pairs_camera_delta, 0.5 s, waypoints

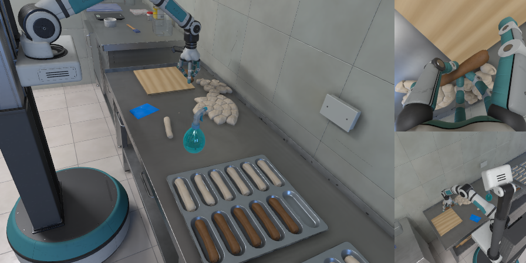R -44 -314 1512, -7 81 58, 94 -13 30, 22, tips 0 -19 147, 99 -32 139, 11 15 147, -11 15 147, -101 -33 139. Base. Camera 1467, 8 -81 -58

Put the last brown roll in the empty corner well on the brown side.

position x=+81 y=+99 z=-134 rotation rx=+0.0 ry=-1.4 rz=-0.9 grip=-15 thumb thumb_x=+0 thumb_y=+5 thumb_z=-2 index index_x=+1 index_y=+0 index_z=+0 middle middle_x=-2 middle_y=-4 middle_z=-2 ring ring_x=+2 ring_y=-2 ring_z=-2 little little_x=+0 little_y=+0 little_z=+0 | base forward=+0 left=+0 turn_left=+0.0
